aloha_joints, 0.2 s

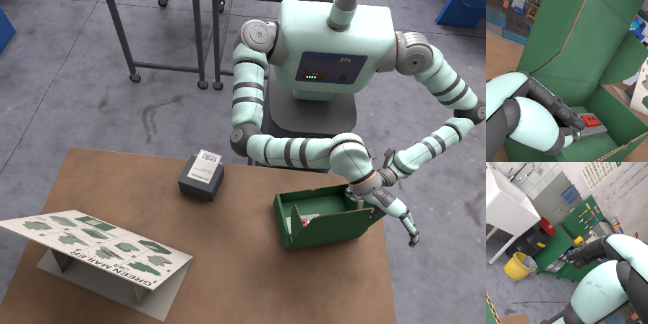R joints 76 18 -32 86 61 -75 41, 599 96 335, 34 32 -89, 65 60 47, 81, tips 13 -10 103, 18 89 104, 3 90 105. L joints 21 63 -50 121 140 3 -12, 394 98 100, -4 -96 -27, -100 4 1, 0, tips 10 -35 103, 18 -39 104, 3 -42 105. Torso joints 252. Base. Camera 867 -256 1023, -52 1 -86, -5 100 4
[0.362, 1.094, -0.874, 2.108, 2.452, 0.057, -0.218, 0.00, 0.010, -0.035, 0.103, 0.018, -0.039, 0.104, 0.003, -0.042, 0.105, 1.331, 0.311, -0.567, 1.497, 1.064, -1.304, 0.721, 1.00, 0.013, -0.010, 0.103, 0.018, 0.089, 0.104, 0.003, 0.090, 0.105, 0.252, 0.000, 0.000, 0.000]

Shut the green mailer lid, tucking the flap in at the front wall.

[0.347, 1.075, -0.864, 2.090, 2.443, 0.039, -0.219, 0.00, 0.011, -0.037, 0.102, 0.018, -0.039, 0.105, 0.003, -0.040, 0.104, 1.301, 0.318, -0.573, 1.539, 1.050, -1.310, 0.738, 1.00, 0.012, -0.011, 0.103, 0.018, 0.089, 0.104, 0.003, 0.090, 0.106, 0.252, 0.000, 0.000, 0.000]
